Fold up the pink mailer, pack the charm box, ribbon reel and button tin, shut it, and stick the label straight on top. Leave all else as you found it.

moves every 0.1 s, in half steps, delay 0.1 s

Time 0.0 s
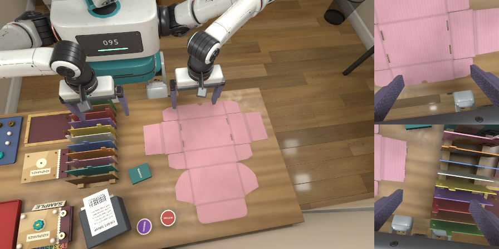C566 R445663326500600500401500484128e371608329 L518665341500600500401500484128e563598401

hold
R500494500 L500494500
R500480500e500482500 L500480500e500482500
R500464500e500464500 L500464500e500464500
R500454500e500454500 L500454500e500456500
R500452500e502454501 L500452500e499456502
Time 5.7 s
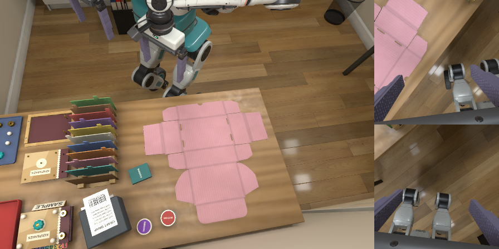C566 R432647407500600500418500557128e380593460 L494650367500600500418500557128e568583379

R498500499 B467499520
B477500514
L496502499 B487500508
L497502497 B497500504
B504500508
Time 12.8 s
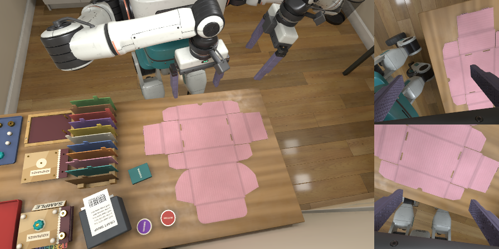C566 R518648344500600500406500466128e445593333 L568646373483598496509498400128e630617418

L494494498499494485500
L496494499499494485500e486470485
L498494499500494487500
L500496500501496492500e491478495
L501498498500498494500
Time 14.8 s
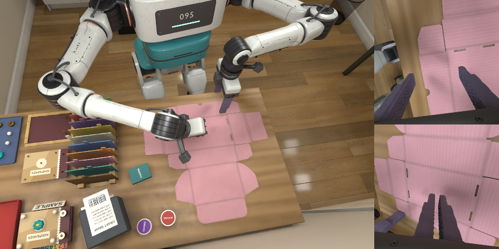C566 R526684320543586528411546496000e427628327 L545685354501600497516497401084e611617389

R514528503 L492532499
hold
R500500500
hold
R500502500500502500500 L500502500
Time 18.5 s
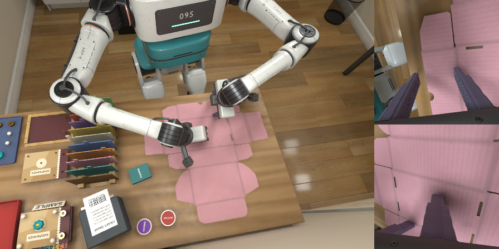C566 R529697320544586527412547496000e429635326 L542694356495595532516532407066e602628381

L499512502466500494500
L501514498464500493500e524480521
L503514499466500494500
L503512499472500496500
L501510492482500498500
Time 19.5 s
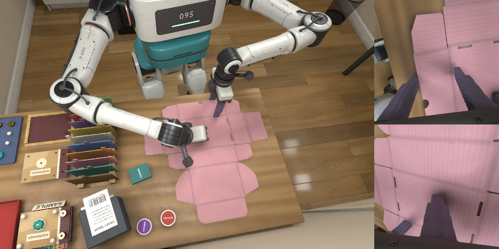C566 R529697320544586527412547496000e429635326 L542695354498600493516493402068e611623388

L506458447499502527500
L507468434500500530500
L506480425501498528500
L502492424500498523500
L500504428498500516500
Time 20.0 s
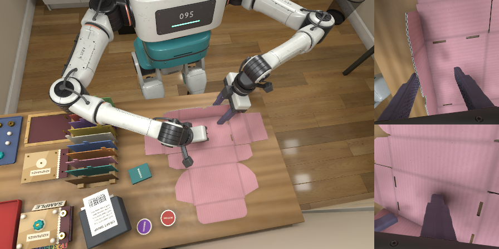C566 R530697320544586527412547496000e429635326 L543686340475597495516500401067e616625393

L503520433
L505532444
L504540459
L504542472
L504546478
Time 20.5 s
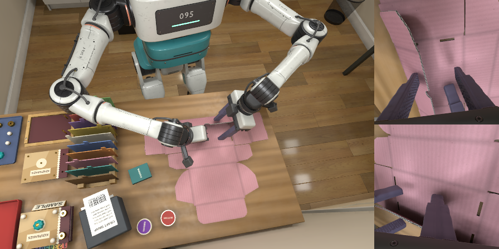C566 R530697320544586526412547496000e429635326 L544690328469595496516501401069e612629388

L503548480
hold
hold
L503538486492498499506
hold
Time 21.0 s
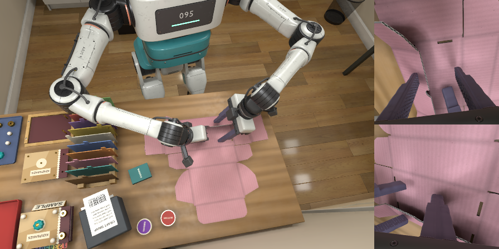C566 R530697320544586526412547496000e429635326 L544692326469595498516503401069e610630387

hold
L500522494492498497500
L498498506493498495500
L496478524496498494500
L491466543500500489500e509466510
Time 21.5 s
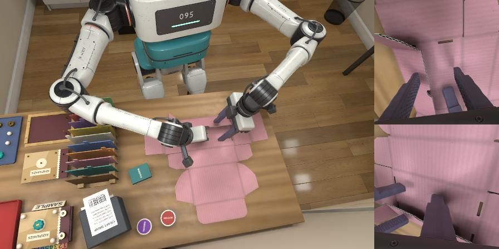C566 R530697320544586527412547496000e429635326 L544691327471596495516500401066e611630388

L492474559503500486500e507464509
L495490568503500486500e514472515
L500502570503500491500
L501506562503500492500
L502506543
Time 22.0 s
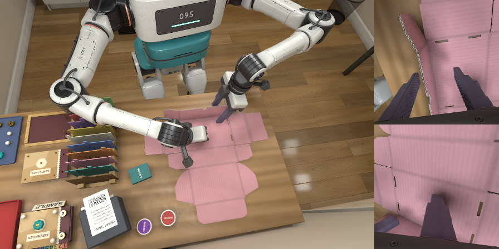C566 R530697320544586527412547496000e429635326 L542686345482598496517499401066e615623392

L502504518
hold
hold
hold
hold
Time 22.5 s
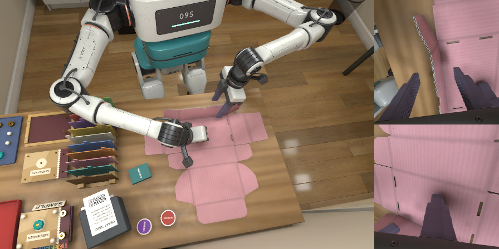C566 R530697320544586527412547496000e429635326 L543686349483598496517499401066e616622393

L501504496
L502506494
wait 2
L501502498
hold
L513508500500504500464
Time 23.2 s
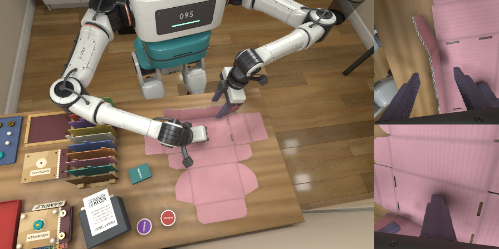C566 R530697320544586527412547496000e429635326 L543687349483598496517499401066e616623393

L532520505500512500500
L548530509498518499500
L558532510498518499500
L561532509498516499500
L562532505498514499500
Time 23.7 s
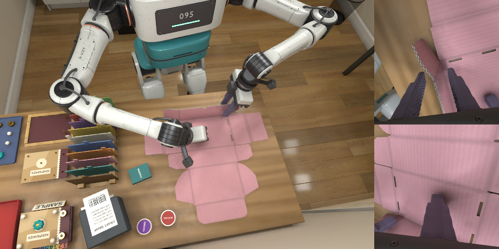C566 R530697320544586527412547496000e429635326 L553693351483598497504497400033e621626400

L555524488498522499500
L543510462494538498500
L523498447492548497500
L502488441492550499500
L482486445492552499500
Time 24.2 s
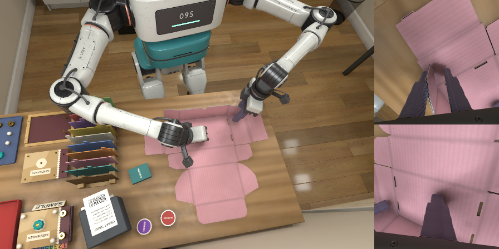C566 R530697320544586527412547496000e429635326 L564695344483598498472493404030e624629404

L466488452490552499500e466490454
L453492464490552499500e465492456
L444500480490550499500e467496461
L443508494490546499500
L449510505492542499500
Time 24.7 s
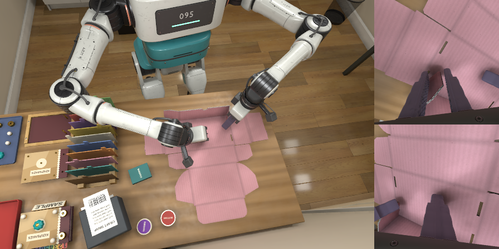C566 R530697320544586527412547496000e429635326 L552693335483599498431486429030e615627392

L459512515494536500500
L469510516496528501500
L478510515497522501500
L485510514498518499500
L492504506497520501500
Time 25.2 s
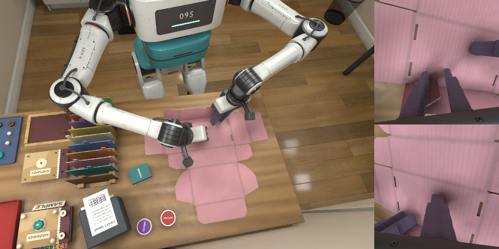C566 R530697320544586527412547496000e429635326 L543695339483599497413484453030e612629389

L499496491495530502500
L506490477492536504500
L507488469492538506500
R495518502496500505500 L510490461494528506500
R490494503490500511500 L512496449497512509500
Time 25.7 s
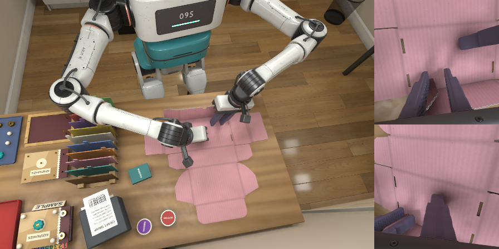C566 R530697320544586526412547496000e429635326 L543693335479598496404479482030e612629388

R481464506482498515500 L506500449498504516500
R476432506478498515500e496432501 L491502459496500522500
R473422511477498517500 L486510474494498521500
R467428522479498518500 L493526485
R456444539484498515500 L498534495499500504500
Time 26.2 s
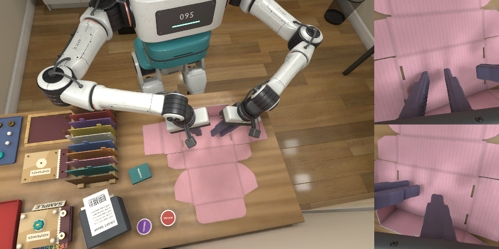C566 R524684322531594510406532488000e428622326 L543694324464593494408463485030e611634388

R444464554489500513500 L498532499
R440482566496500511500 L500532500
R439492569499500508500
R441500570501498509500e463488514
R441508568501498509500e465486515
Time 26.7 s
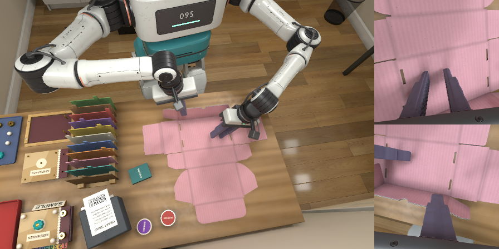C566 R508676339522598502404522485000e420613330 L543697324463593494408463486028e611636388

R453528555502500507500
R471554532
R489572513503500503500
R497578503
R496568488
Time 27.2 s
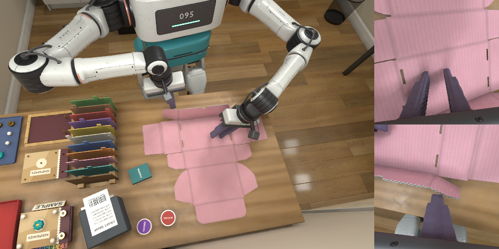C566 R500688350517598502403517485000e415616332 L543697324464593494408463485028e611636388

R484548467
R480522448
R479510435
R492510433e492500504
R519502437
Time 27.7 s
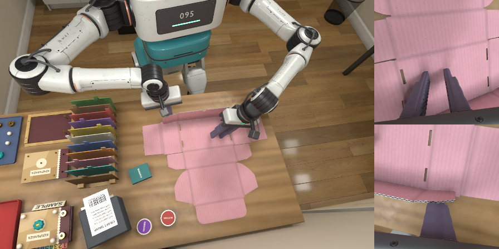C566 R497694340517598502403517484000e411621333 L543697324464593493408463485028e611636388

R548496449
R565494468
R565500489
R561504509
R546510521
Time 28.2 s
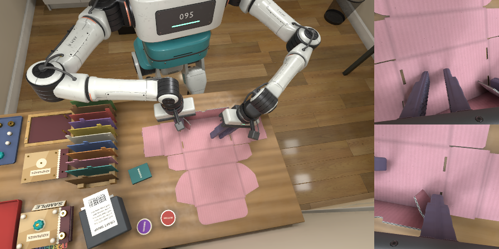C566 R510694331517599503403517485000e422620328 L542697323464593493408463485028e611636388

R531510522
R519510519
R512508519
R508506513
hold
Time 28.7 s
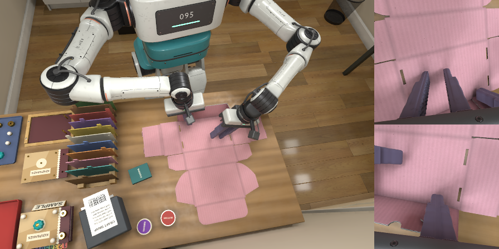C566 R516696337517598502403517485000e431621326 L542697323464593493408463485028e611636388

hold
hold
hold
R514494486501500496530
R528484470502500494500e509494499
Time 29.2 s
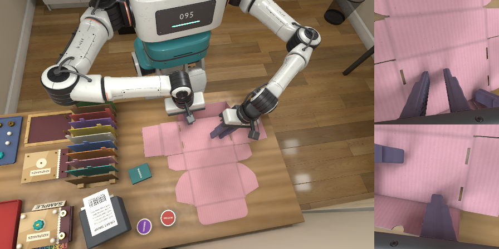C566 R517696337518598502403518485000e431621326 L542697323464593493408463485028e611636388

R530482451503500492500e504494499
R520486439503500491500 L499524502
R499492427501500496500 L503506497
R478494418499500504500 L510486491
R460496417497500509500 L529472479501500496500
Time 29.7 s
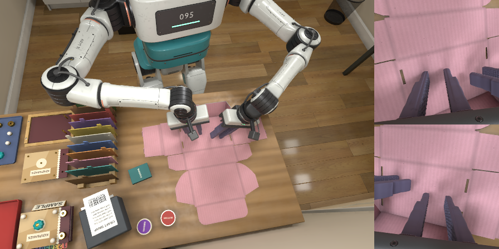C566 R521692322522597504404523485030e431621326 L543696323464593494408463485029e611636388

R445498423498500512500 L546466474501500492500
R434504430498500512500 L566482471502500484500
R431510437497500509500 L584502468503500480500
R440512449497500508500 L588512468504500478500
R452510462498500506500 L585512469502500477500
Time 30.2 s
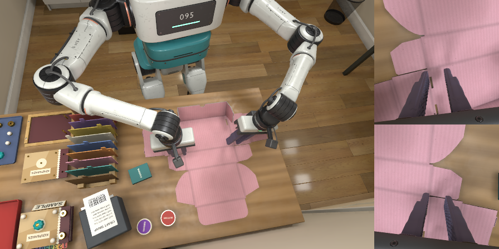C566 R505693302513599502402514485030e426621327 L560692315475597497404475484030e609631386

R473506480 L575508474501500479500
L557506482504500484500
R500502500 L531504490501500492500
hold
hold
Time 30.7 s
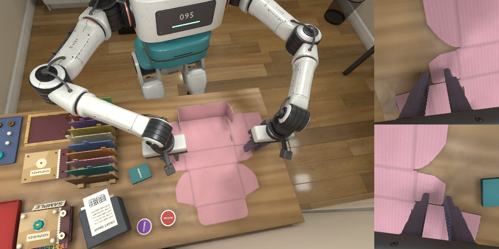C566 R500694299512599502402512485030e423622328 L574694310488599498402488484030e605629383

R500500500
hold
hold
hold
L499500502
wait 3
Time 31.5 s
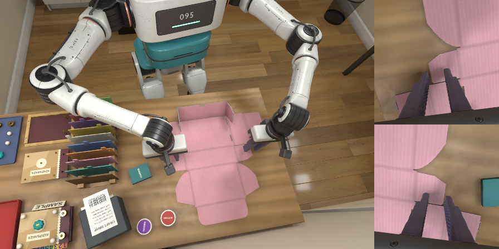C566 R500694299512599501402512485030e423622328 L574694310489599498402488484030e606629383

R500514494502498501500e507498498 L498512499501498498500
R500524487502496501500 L498524499501496498500
R501526490 L498528499
R501522498 L498522499
R508514503 L490512499
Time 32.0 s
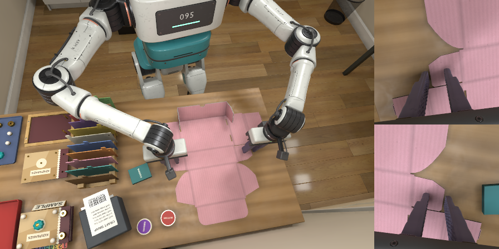C566 R500698297511599503402511483030e425623327 L574698310489599498402489483030e605630383

R514506503 L484504496
R516506504
R512504502 L490504499
R512498502 L490498499
R514492503 L490490499
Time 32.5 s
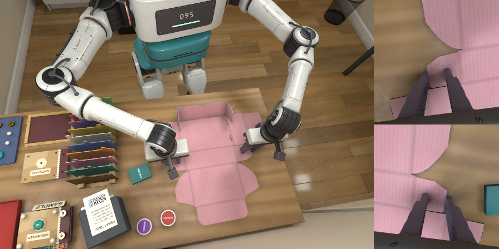C566 R501699297509600502402510483032e426623327 L573699310491600498402491482031e604631382

R514482503500498494500 L488480498500500506500
R514472503501498492500 L484474498499500508500
R518470504501500490500 L482472498499502510500
R519472505501500490500 L478472496499502510500
R523474506501500490500 L476474496497500509500
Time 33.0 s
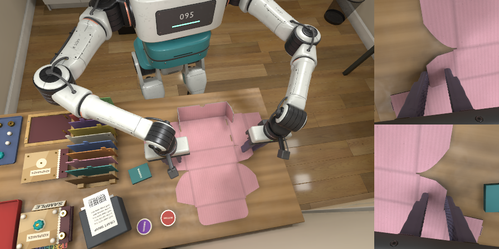C566 R502693297512599502402513483033e426622327 L572693310488599498402487482032e604629382

R525476507501498490500 L474476495497500509500
R526480505501498492500 L474480495497502509500
R523482506499500491500 L476484496497502508500e501492503
R514486503500500494500 L488488498e503492503
R497494501 L502494501501500504500e502496501
